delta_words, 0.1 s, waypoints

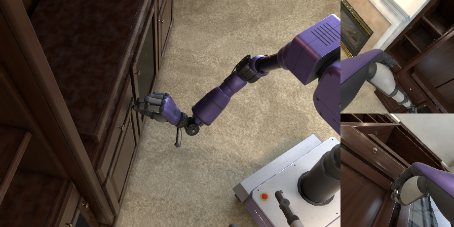R -150 1705 1056, -98 0 21, 0 -100 0, 10, tips 26 58 217, 42 94 219, 10 94 218, -17 71 109, -37 70 99. L 308 1216 340, -55 17 82, 82 -5 57, 168, tips 26 18 216, 37 -182 218, 7 -183 219, -22 -184 213, -49 -181 180. Camera 1872, 1 86 51, 100 -1 0

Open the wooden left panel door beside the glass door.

R right 34 up 1 near 11 tipaway 0 close 10t502524493i497488496m500490495r500501493l500502494 L down 1 away 1 tipaway 0t500500500r500500500
